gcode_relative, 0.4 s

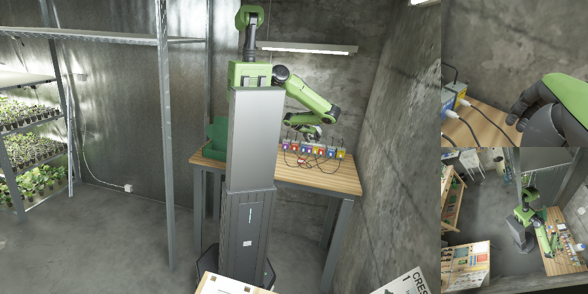R 192 -519 1060, 6 -40 -91, -50 -81 32, 31, tips 15 23 124, 24 70 126, 6 70 125, -10 40 66. Base. Camera -1227 424 1688, 89 -21 -40, -21 -98 4

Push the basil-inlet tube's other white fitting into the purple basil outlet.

M2
